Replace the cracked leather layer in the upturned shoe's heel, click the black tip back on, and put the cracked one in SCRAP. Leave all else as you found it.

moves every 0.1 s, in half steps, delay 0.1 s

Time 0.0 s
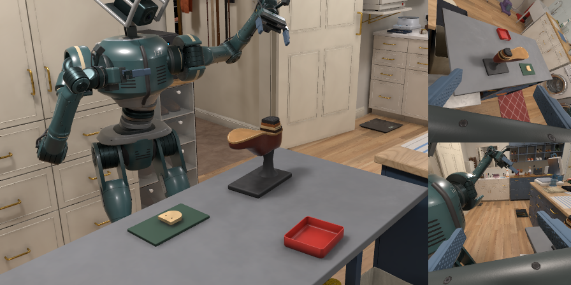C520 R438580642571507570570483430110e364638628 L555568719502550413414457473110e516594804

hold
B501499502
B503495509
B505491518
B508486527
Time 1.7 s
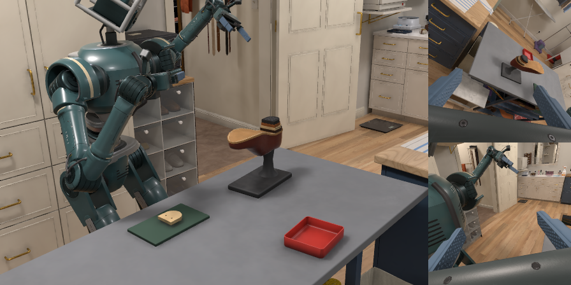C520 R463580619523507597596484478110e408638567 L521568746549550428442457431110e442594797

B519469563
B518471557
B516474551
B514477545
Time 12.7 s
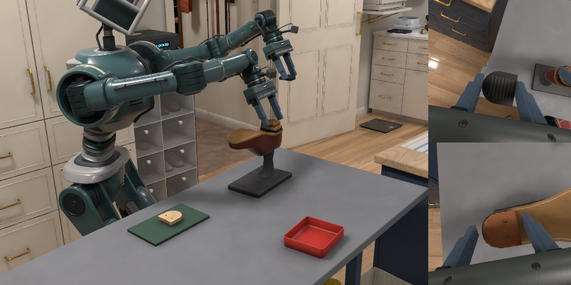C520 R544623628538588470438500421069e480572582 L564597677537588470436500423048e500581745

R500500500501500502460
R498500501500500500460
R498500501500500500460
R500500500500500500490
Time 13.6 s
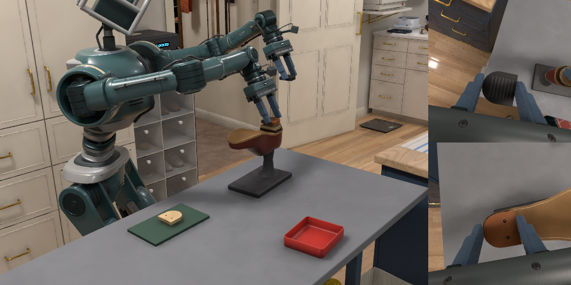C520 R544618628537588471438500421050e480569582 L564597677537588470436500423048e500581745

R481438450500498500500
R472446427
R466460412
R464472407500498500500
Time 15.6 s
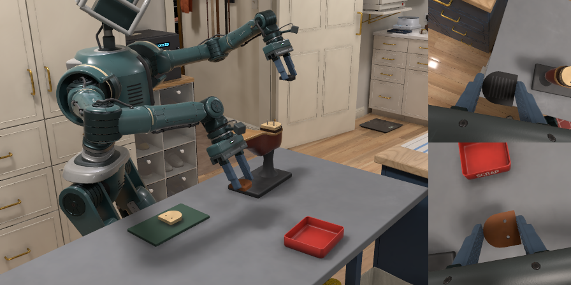C520 R514646550539588473443500418050e432586522 L564597677537588470436501423048e500582745

R496592491500498500500
R499576496
R499552498
R500528500
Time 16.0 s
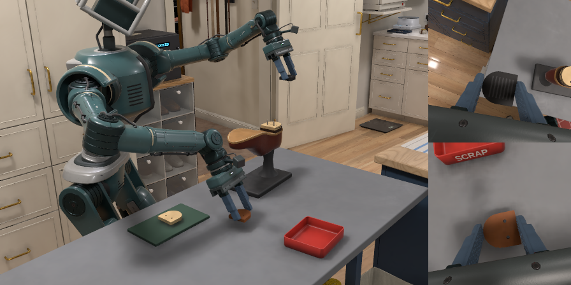C520 R514663549540588474444500417050e433592522 L564597677537588470436501423048e500581745

R500516500
R500514500
R500512500
hold
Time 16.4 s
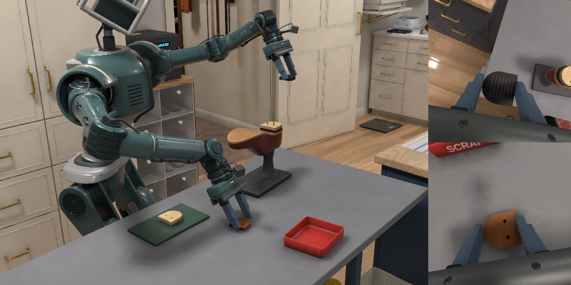C520 R514668549540588474444501417051e434594523 L564597677537588470436500423048e500581745

hold
hold
R500504500500500500523
hold
hold
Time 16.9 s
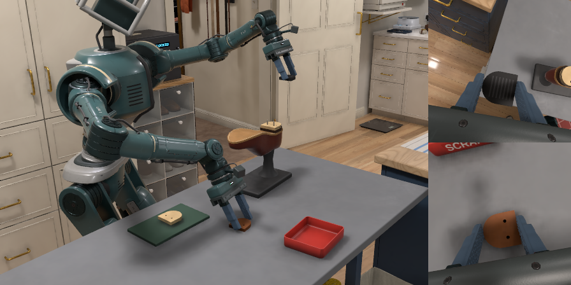C520 R513668549540588474444500417052e434594523 L564597677537588470436500423048e500582745

hold
hold
hold
R499494498
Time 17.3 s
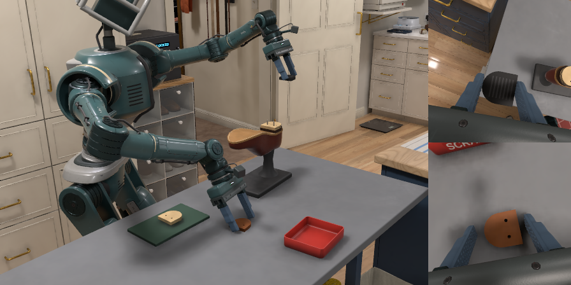C520 R514669549540588474444500417073e434594523 L564597677537588470436500423048e500582745

R499482498
R503454501
R505422502e494470496
R511400506e499458496
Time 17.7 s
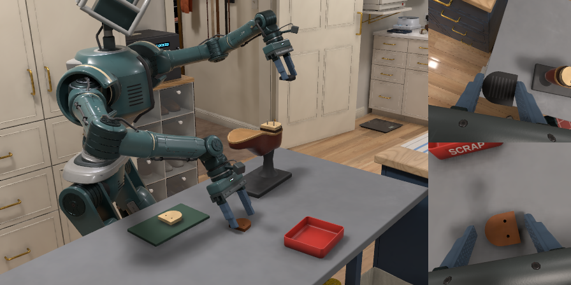C520 R514662549540588474444500417073e433590522 L564597677537588470436500423048e500582745

R512394510499502498500e505460502
R513392518e510462505
R516394526500502500500e524460512
R520398535500502500500
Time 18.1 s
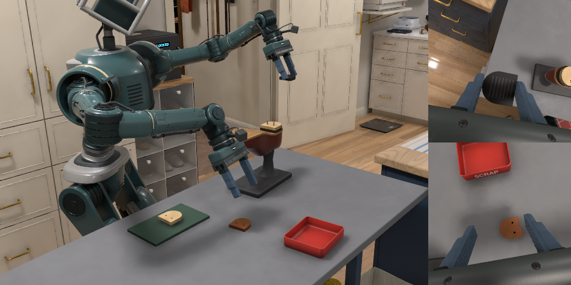C520 R516641551540587473443501418073e433584522 L564597677537588470436500423048e500581745

R523404545500502500500
R526410556500502500500
R528420568500502500500
R530432578
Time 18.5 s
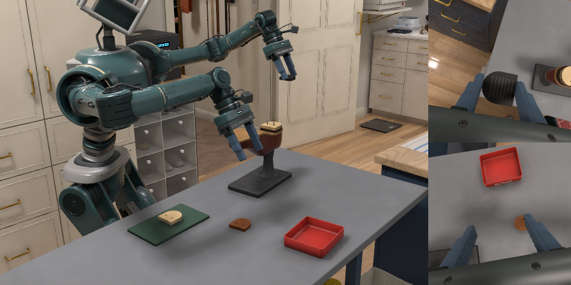C520 R522617562540587472442501419073e446573530 L564597677537588470436501423048e500581745

R532444589500502500500e565458559 L500500500498500501500
R532460595
R534474600499502498500
R535486602
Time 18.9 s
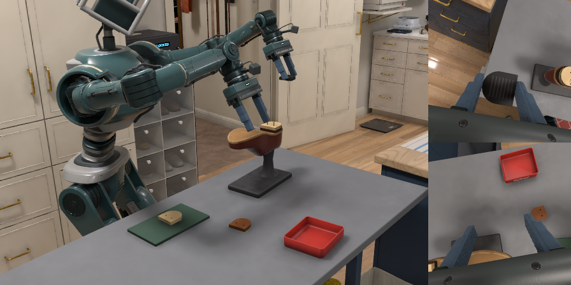C520 R529606582539587471441500420073e460566544 L564597677537588469436500423048e500582745

R534496605499502498500
R532508606
R533518603500502500500
R532524601
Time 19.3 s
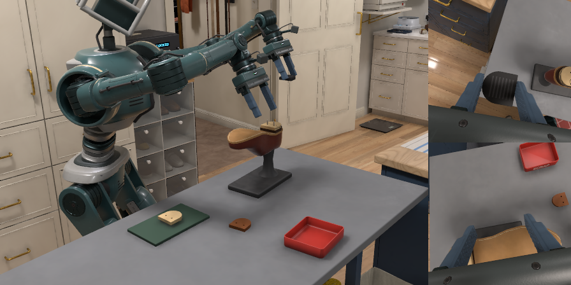C520 R537606605540587470439500420073e473565563 L564597677537588469436500423048e500582745

R530530600
R527530586501502497500
R521526565
R513518540
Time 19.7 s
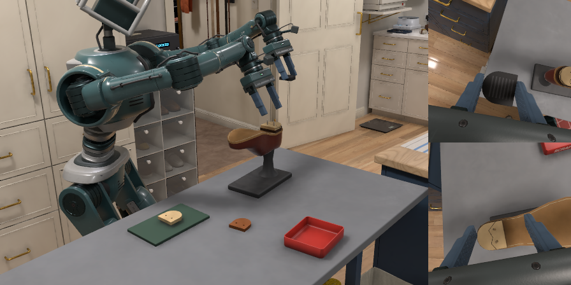C520 R542612624539587469438500421073e478567578 L564597677537588469436500423048e500582745

R504508516
hold
hold
hold
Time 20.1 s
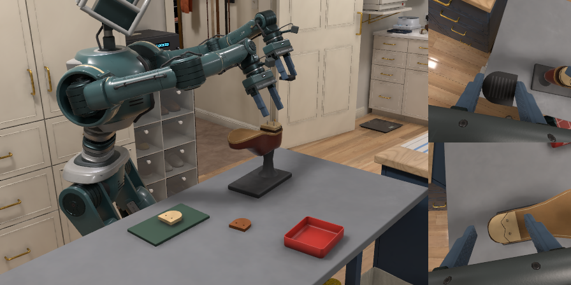C520 R544614629540586469438501421073e480569583 L564597677537588469436500423048e500582745

R502516499
R501532497498500501500
R501538497
R500534500
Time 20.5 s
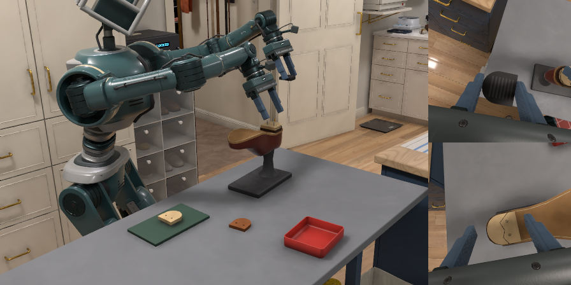C520 R544618628540586469438500421073e480570583 L564597677537588469436500423048e500582745

R500528500
R500524500
R500514500
hold
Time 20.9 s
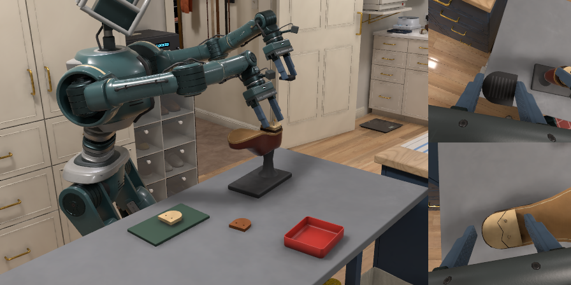C520 R544624628540586469438500421073e481574583 L564597677537588469436500423048e500582745

hold
R500500500500500500460
R500500500500500500460
R500500500500500500460
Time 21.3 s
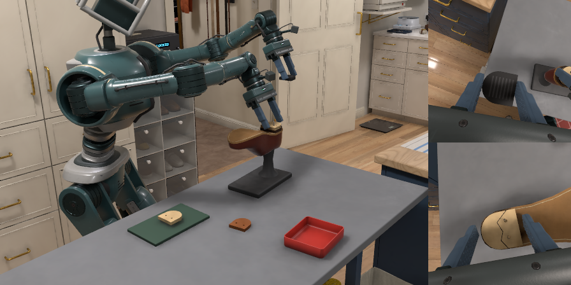C520 R544625628540586469438500421059e481574583 L564597677537588469436500423048e500582745

R500500500500500500460
R500500500500500500490
R500500500500500500490
R500496500500500500490
R500484500
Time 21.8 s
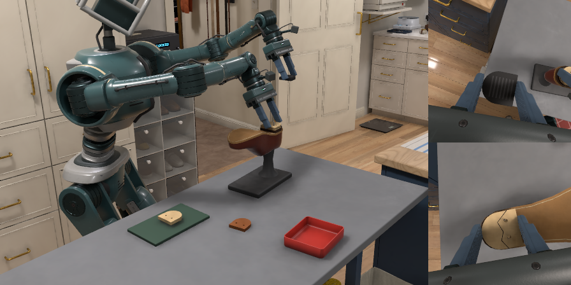C520 R544625628540586469438500421055e481574583 L564597677537588469436500423048e500582745

R500472500
R500464500
R499462496
R501460476
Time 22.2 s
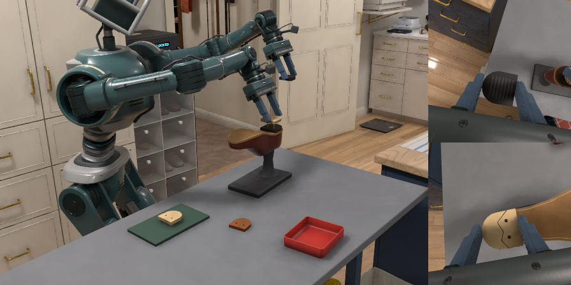C520 R544617628540586469438500421054e480570583 L564597677537588469436500423048e500582745

R506464448500498500500
R507482418
R508502398500498500500
R510518391500498500500
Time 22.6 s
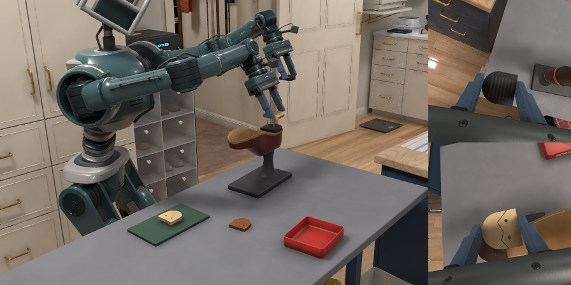C520 R545613615540586469439500421054e478568575 L564597677537588469436500423048e500582745

R510526391500498500500
R511532393500496500500
R509534394e466516434
R509536394500498500500e464516439
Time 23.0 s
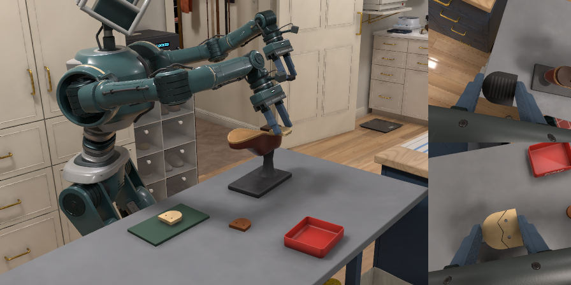C520 R548620588541587471441500419054e470573554 L564597677537588469436500423048e500582745

R509538396500498500500e467520446
R509540396498498501500
R510540398499498498500
R508544398499498498500
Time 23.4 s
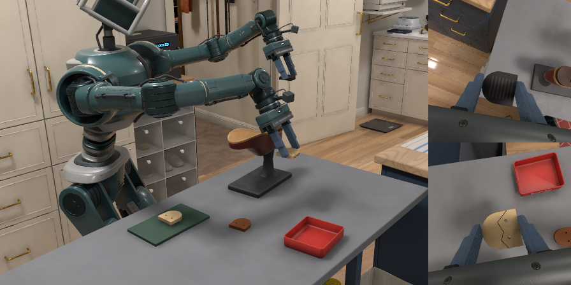C520 R549627568541587471442500418054e464576545 L564597677537588469436500423048e500582745

R508546398500496500500
R509548400
R510548402500498500500
R508550403499498498500
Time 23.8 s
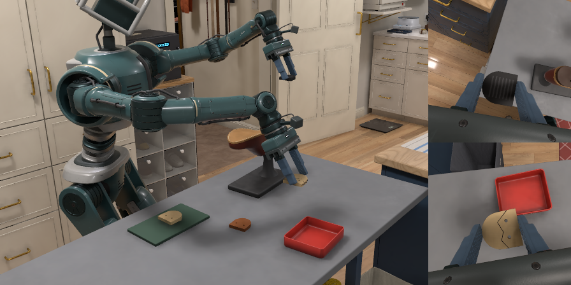C520 R551638546541587472444500417054e458582538 L564597677537588469436500423048e500582745

R507552407499498498500
R506548431500498500500
R504538455
R503520480
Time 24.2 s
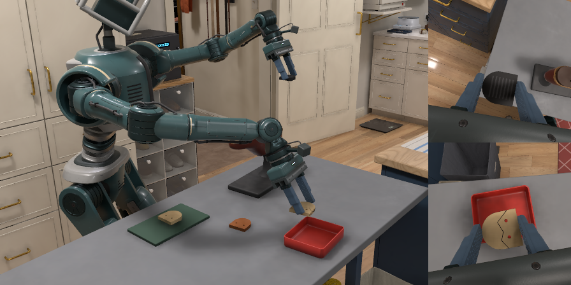C520 R553649528542587473446500416054e456590536 L564597677537588469436500423048e500582745

R500506494
hold
hold
R512510498
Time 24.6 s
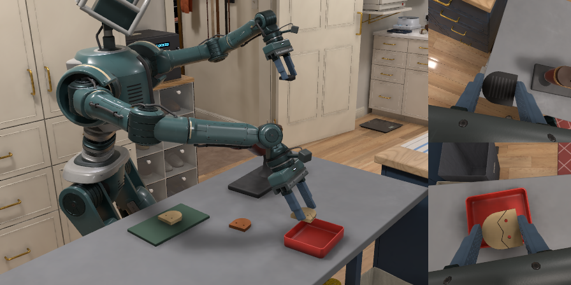C520 R553650527542587473446500416054e456590536 L564597677537588469436500423048e500582745

R525522493
R527540492
R522554491
R513556495
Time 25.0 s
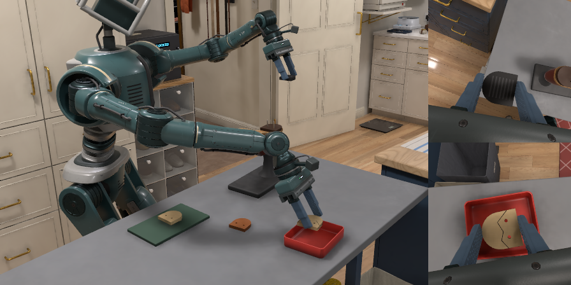C520 R557657525542587473445500416054e460593540 L564597677537588469436500423048e500582745

R504550499
R500538500
R500524500
R500512500
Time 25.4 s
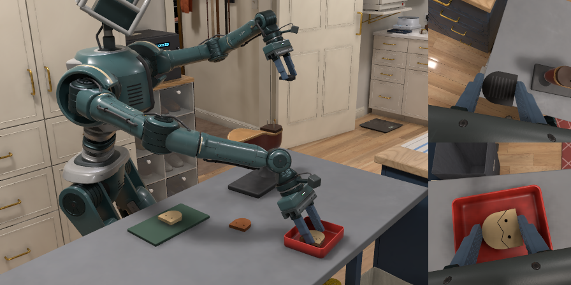C520 R559667525542586473446500416054e463600544 L564597677537588469436500423048e500582745

R500504500
hold
hold
R500502500500500500519
hold
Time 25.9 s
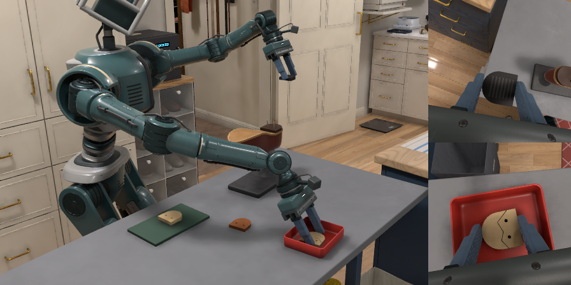C520 R559667525542586473446500416054e463600545 L564597677537588469436500423048e500582745

hold
hold
hold
hold
R500492500
